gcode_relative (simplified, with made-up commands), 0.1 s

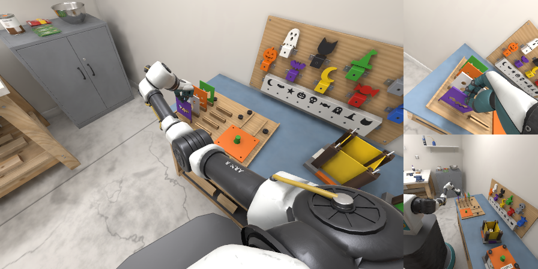R 665 -269 138, 3 -5 -100, 37 -93 6, 0, tips 16 40 124, 27 53 125, 7 53 125, -9 40 59, -21 39 54. Base. Head -29 49. Camera 79 -40 642, 55 -31 -77, -48 -88 2

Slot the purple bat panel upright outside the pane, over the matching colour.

M100 (little) 0.3 -0.5 1.3
